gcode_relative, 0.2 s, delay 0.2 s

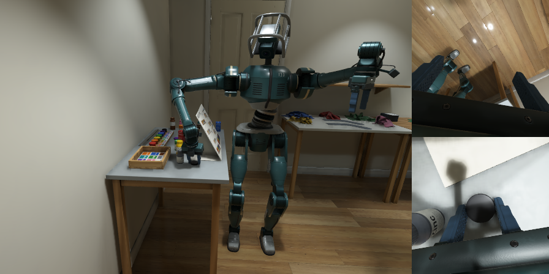R 295 -399 796, -36 6 -93, 15 99 1, 44. L 533 270 1161, 0 1 -100, 71 -71 0, 110. Base. Camera 1455 -254 1299, -95 -7 -29, -8 100 2

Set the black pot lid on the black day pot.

T1 G91 G1 X4.3 Y-1.2 Z26.4 A0.0 B0.0 C0.0 S38.3
